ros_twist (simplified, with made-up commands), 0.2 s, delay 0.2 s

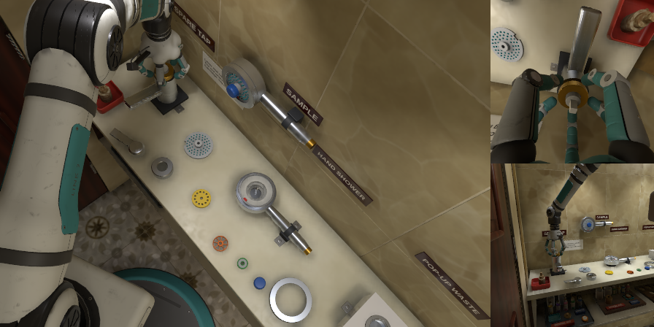R 696 187 133, 0 0 -100, 91 41 0, 57, tips 0 -37 146, 35 -11 146, 21 29 146, -22 30 146, -35 -11 146. Camera 140 -204 1073, 39 8 -92, 41 -91 10

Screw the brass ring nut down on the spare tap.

twist: {linear: {x: -0.001, y: 0.001, z: -0.002}, angular: {x: 0.00, y: 0.01, z: 1.89}}
gripper: {position: 0.057}
thumb: {thumb_x: 0.000, thumb_y: 0.000, thumb_z: 0.000}
index: {index_x: 0.000, index_y: 0.000, index_z: 0.000}
middle: {middle_x: 0.000, middle_y: 0.000, middle_z: 0.000}
ring: {ring_x: 0.000, ring_y: 0.000, ring_z: 0.000}
little: {little_x: 0.000, little_y: 0.000, little_z: 0.000}
